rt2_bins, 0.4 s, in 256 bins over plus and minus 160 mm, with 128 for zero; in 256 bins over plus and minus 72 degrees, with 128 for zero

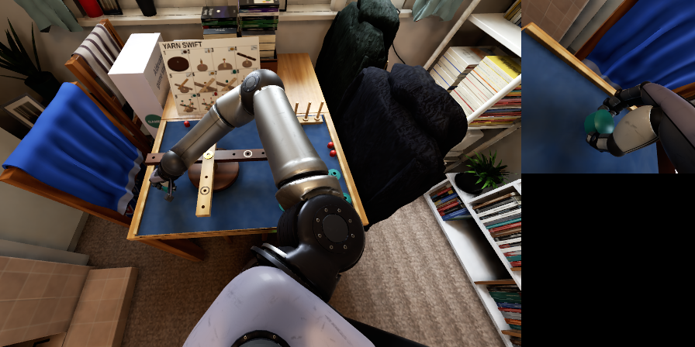R 533 -86 66, 0 0 -100, 91 42 0, 26, tips 13 19 104, 20 58 105, 6 58 105, -8 35 47. Base. Head -52 59. Camera 93 -54 665, 32 -40 -86, -78 -62 0

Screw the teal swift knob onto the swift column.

0 110 56 181 128 128 120 220 128 128 128 128 128 128 128 128 128 128 129 127 128 128 128 128 128
